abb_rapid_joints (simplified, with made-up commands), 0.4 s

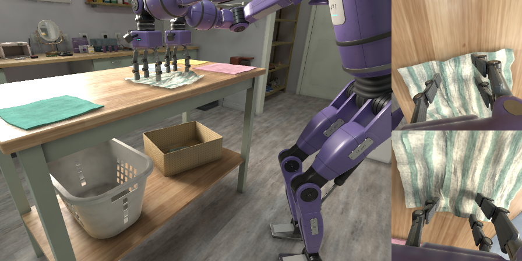R joints 69 51 -37 87 64 -99 159, 624 -204 882, -1 0 -100, 88 -48 -1, 76. L joints 101 20 -67 40 -103 84 102, 718 -32 883, 0 0 -100, 88 -48 0, 76. Torso joints 458. Camera 471 881 1063, 6 -91 -41, -100 -7 1
T_ROB_R: MoveAbsJ [69.5,50.6,-37.2,86.7,64.3,-98.7,158.5], v10, fine, tool0;
T_ROB_R: g_MoveTo 75.7;
T_ROB_L: MoveAbsJ [100.5,20.4,-67.4,40.3,-102.7,84.0,101.6], v10, fine, tool0;
T_ROB_L: g_MoveTo 75.9;
Set_torso [457.8];

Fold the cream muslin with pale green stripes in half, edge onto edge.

T_ROB_R: MoveAbsJ [68.7,49.9,-37.6,85.7,63.3,-97.3,157.7], v40, fine, tool0;
T_ROB_R: g_MoveTo 75.2;
T_ROB_L: MoveAbsJ [99.8,19.6,-67.8,38.8,-103.0,82.7,101.2], v40, fine, tool0;
